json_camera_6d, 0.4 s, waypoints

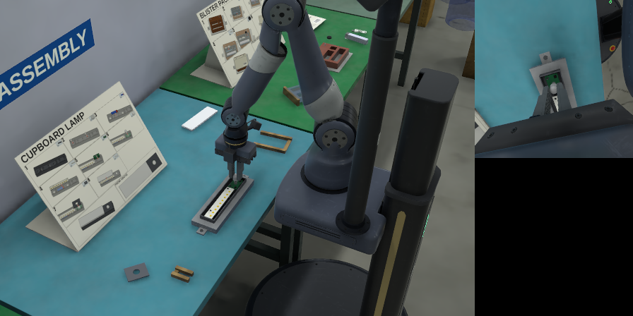R -5 48 1761, 0 78 63, 89 29 -36, 15. Base. Camera 1204, 0 -78 -63
{"arm": {"position": [-0.005, 0.048, 1.761], "rotation": [0.462, -0.559, 0.689, 0.887, 0.289, -0.360], "gripper": 0.015}, "base": [0.000, 0.000, 0.000]}

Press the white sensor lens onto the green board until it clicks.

{"arm": {"position": [-0.005, 0.053, 1.766], "rotation": [0.462, -0.557, 0.690, 0.887, 0.291, -0.359], "gripper": 0.008}, "base": [0.000, 0.000, 0.000]}
